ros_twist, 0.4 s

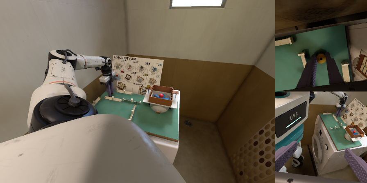R 335 -118 442, -26 77 -58, 92 38 8, 128. L 229 764 39, 0 0 -100, 73 68 0, 23. Base. Head 63 36. Camera 110 78 538, 37 72 -58, 89 -46 0

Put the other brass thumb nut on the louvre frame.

right_twist: {linear: {x: 0.000, y: 0.000, z: 0.000}, angular: {x: 0.00, y: 0.00, z: 0.00}}
right_gripper: {position: 0.128}
left_twist: {linear: {x: 0.018, y: -0.013, z: 0.129}, angular: {x: 0.05, y: -0.05, z: 0.19}}
left_gripper: {position: 0.000}
cmd_vel: {linear: {x: 0.000, y: 0.000}, angular: {z: 0.000}}
head: {pan: 0.00, tilt: 0.00}
